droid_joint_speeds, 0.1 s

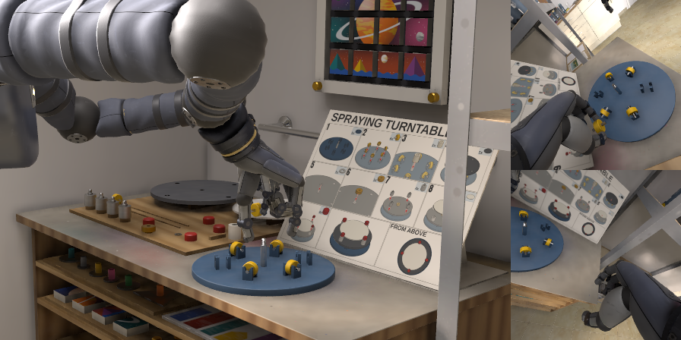R joints 94 54 -113 133 -141 67 -94, 450 -160 151, 0 0 -100, 99 14 0, 36, tips 15 12 124, 15 81 125, 6 44 74, -10 40 66, -21 39 60. L joints 40 43 -38 90 78 -71 -39, 553 210 97, 0 0 -100, -43 91 0, 12, tips 15 -28 124, 15 -64 125, 6 -45 63, -10 -42 56, -22 -41 51. Torso joints 709. Base. Camera 61 -1266 461, 31 93 -18, 95 -31 1

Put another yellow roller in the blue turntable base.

[0.00, 0.00, 0.00, 0.01, 0.00, 0.01, 0.01, 0.62, 0.000, 0.000, 0.000, 0.000, 0.000, 0.000, 0.000, 0.000, 0.000, 0.000, 0.000, 0.000, 0.000, 0.000, 0.000, 0.35, -0.41, -0.20, -0.49, 0.15, -0.31, -0.67, 1.00, -0.009, -0.005, -0.002, 0.000, 0.000, 0.000, 0.000, 0.001, -0.010, 0.000, 0.000, 0.000, -0.004, -0.010, -0.010, 0.000, 0.000, 0.000, 0.00]
